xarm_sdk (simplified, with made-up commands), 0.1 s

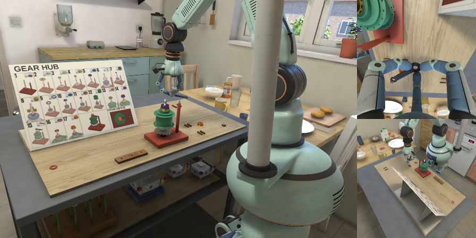R 410 11 158, 1 -1 -100, 85 -53 1, 18, tips 0 -20 133, 14 9 133, -13 9 132. Base. Camera -295 715 466, 62 -68 -39, -71 -70 8
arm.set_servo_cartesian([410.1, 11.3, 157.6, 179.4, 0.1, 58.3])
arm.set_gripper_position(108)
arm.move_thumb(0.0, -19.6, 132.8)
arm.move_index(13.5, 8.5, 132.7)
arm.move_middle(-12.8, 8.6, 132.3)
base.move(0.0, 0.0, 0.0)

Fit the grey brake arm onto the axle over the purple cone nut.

arm.set_servo_cartesian([397.2, 30.0, 167.7, 179.4, 0.1, 67.3])
arm.set_gripper_position(19)
arm.move_thumb(0.0, -9.1, 125.9)
arm.move_index(0.0, 0.6, 122.5)
arm.move_middle(-0.4, 1.6, 123.2)
base.move(0.2, 0.0, 0.0)
